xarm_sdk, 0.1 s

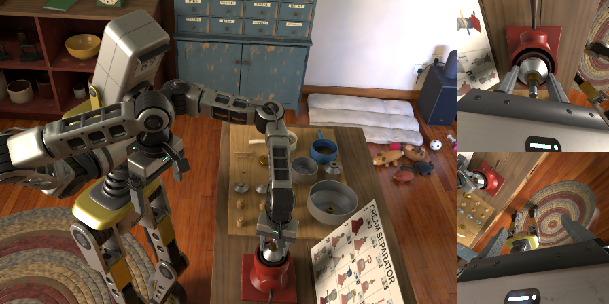R 354 -192 1330, 0 0 -100, 0 -100 0, 110. L 509 103 939, 0 0 -100, -94 -35 0, 56. Base. Camera 840 -676 2036, -41 63 -66, 82 57 4
right.set_servo_cartesian([354.2, -192.5, 1329.8, -180.0, 0.0, 0.0])
right.set_gripper_position(850)
left.set_servo_cartesian([509.5, 102.6, 938.9, -179.9, 0.0, -69.5])
left.set_gripper_position(433)
base.move(0.0, 0.0, 0.0)

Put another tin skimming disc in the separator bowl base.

left.set_servo_cartesian([509.5, 102.7, 938.9, -179.9, 0.0, -69.5])
left.set_gripper_position(526)
